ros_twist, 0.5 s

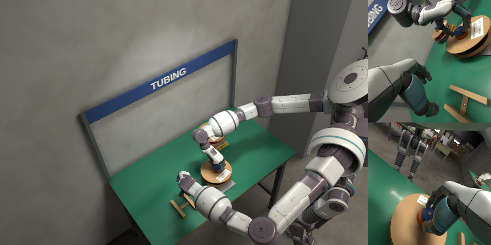R 617 204 137, 0 -1 -100, -97 26 0, 38, tips 21 25 153, 34 84 154, 9 83 155. L 726 461 175, 34 13 -93, -51 85 -7, 72, tips 22 -12 153, 34 -104 154, 9 -104 154. Base. Camera 90 1299 1746, 40 -59 -70, -86 -50 -7

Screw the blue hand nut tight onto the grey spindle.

right_twist: {linear: {x: 0.000, y: -0.001, z: -0.001}, angular: {x: 0.00, y: -0.02, z: -1.59}}
right_gripper: {position: 0.020}
right_thumb: {thumb_x: 0.003, thumb_y: 0.025, thumb_z: -0.007}
right_index: {index_x: -0.001, index_y: -0.012, index_z: -0.004}
right_middle: {middle_x: -0.001, middle_y: -0.013, middle_z: -0.005}
left_twist: {linear: {x: 0.000, y: 0.000, z: 0.000}, angular: {x: 0.00, y: 0.00, z: 0.00}}
left_gripper: {position: 0.072}
left_thumb: {thumb_x: 0.000, thumb_y: 0.000, thumb_z: 0.000}
left_index: {index_x: 0.000, index_y: 0.000, index_z: 0.000}
left_middle: {middle_x: 0.000, middle_y: 0.000, middle_z: 0.000}
cmd_vel: {linear: {x: 0.000, y: 0.000}, angular: {z: 0.000}}
